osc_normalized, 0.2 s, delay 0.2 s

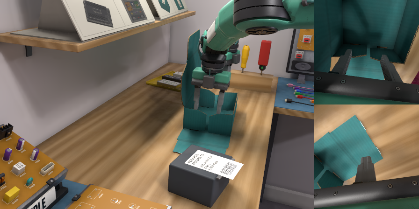R 509 -444 81, -1 1 -100, -46 -89 -1, 0. L 559 -85 87, 2 0 -100, -99 15 -2, 62. Base. Camera 525 917 468, 18 -92 -36, -98 -21 5

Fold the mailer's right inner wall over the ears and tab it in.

[-0.002, -0.095, -0.161, 0.006, -0.002, 0.146, 1.00, 0.000, 0.000, 0.000, 0.000, 0.000, 0.000, -0.16, 0.000, 0.000, 0.000]
